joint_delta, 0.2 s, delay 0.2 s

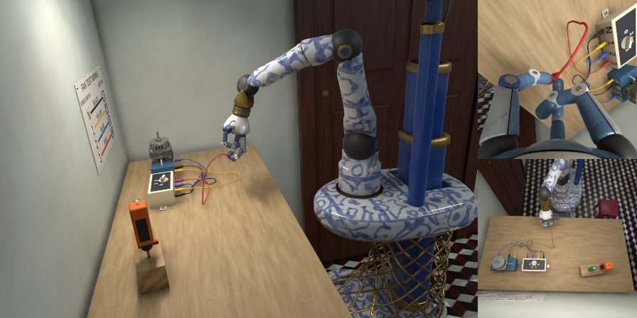R joints -53 11 -78 114 26 48 22, 491 -106 158, 34 0 -94, 48 -86 17, 11, tips 0 -19 139, -18 -10 95, 1 1 141. Torso joints 413. Base. Camera 607 1127 664, -11 -91 -39, -98 16 -10

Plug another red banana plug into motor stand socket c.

R655507607481497459184501t500509495i500500501m500487495
